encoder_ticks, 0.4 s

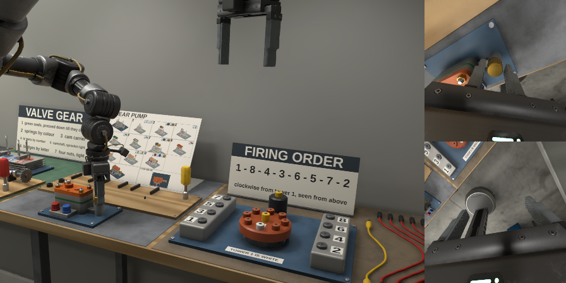R joints -31 146 41 90 -84 46 127, 499 -389 486, 0 0 -100, 0 -100 0, 110. L joints 82 24 -108 110 -73 -14 163, 438 171 58, 0 0 -100, -20 -98 0, 36. Torso joints 864. Camera 36 -891 484, 60 77 -22, 79 -61 3
1696,3713,2510,3071,1097,2567,3498,110,2979,2327,823,3299,1220,1887,3903,36,864

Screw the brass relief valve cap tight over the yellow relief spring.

1697,3712,2510,3071,1097,2567,3498,110,2980,2325,821,3300,1220,1887,3883,23,864
